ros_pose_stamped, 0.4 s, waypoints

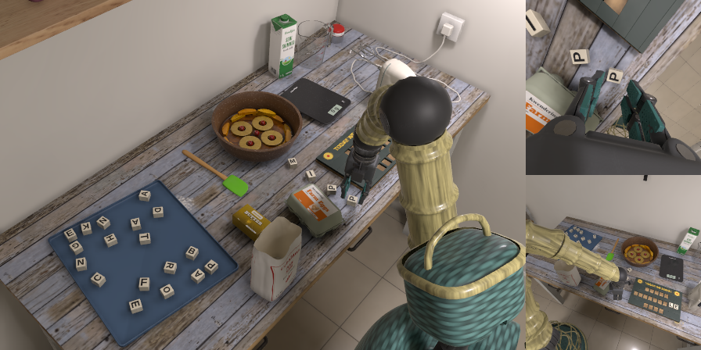R 403 -508 67, 1 0 -100, -99 -16 -1, 40. Base. Camera 147 506 1217, 33 -59 -74, -85 -52 4
pose: {position: {x: 0.4028, y: -0.5081, z: 0.0674}, orientation: {x: -0.761, y: 0.649, z: -0.004, w: 0.000}}
gripper: {position: 0.0400}
base: {forward: 0.0000, left: 0.0000, turn_left: 0.000}

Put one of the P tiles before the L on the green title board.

pose: {position: {x: 0.4039, y: -0.5058, z: 0.0272}, orientation: {x: -0.774, y: 0.633, z: -0.001, w: 0.003}}
